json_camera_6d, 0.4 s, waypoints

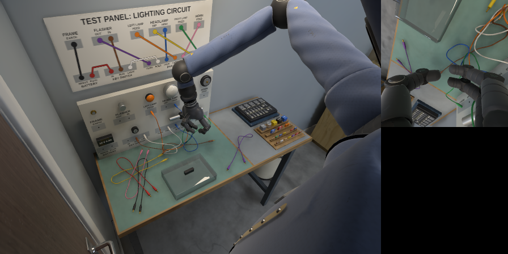R 37 22 1119, 20 71 68, -84 -24 49, 14, tips 0 -19 158, 15 18 160, -15 18 160. Base. Camera 912, 3 -74 -68
{"arm": {"position": [0.037, 0.022, 1.119], "rotation": [-0.509, 0.665, -0.546, -0.838, -0.238, 0.491], "gripper": 0.014, "thumb": [0.000, -0.019, 0.158], "index": [0.015, 0.018, 0.160], "middle": [-0.015, 0.018, 0.160]}, "base": [0.000, 0.000, 0.000]}

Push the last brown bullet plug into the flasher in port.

{"arm": {"position": [0.097, 0.028, 1.184], "rotation": [-0.844, 0.380, -0.380, -0.535, -0.540, 0.649], "gripper": 0.015, "thumb": [0.000, -0.019, 0.158], "index": [0.015, 0.018, 0.160], "middle": [-0.015, 0.017, 0.160]}, "base": [0.000, 0.000, 0.000]}
